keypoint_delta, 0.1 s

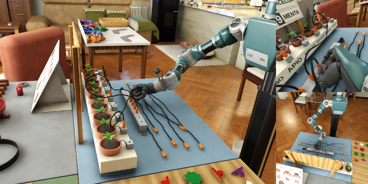R -3 559 1112, -66 61 -44, -55 0 83, 4, tips 20 33 106, 18 60 108, 7 45 63, -10 43 55, -22 42 51. Base. Camera 1414, 2 42 91, 100 -5 0

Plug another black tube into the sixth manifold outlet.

R515460515511504490503503496t498497500i499503500m500500504r500499504l500498502 B500500500
